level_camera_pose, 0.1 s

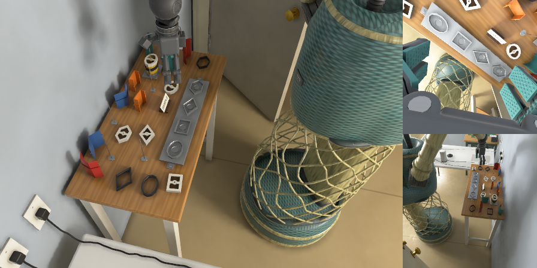R -88 687 767, 0 100 0, -15 0 99, 112. Base. Camera 1811, 1 80 60, 100 -1 0
R478672442500600500485500599112 B500500500

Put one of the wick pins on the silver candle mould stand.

R477672441500600500486500599112
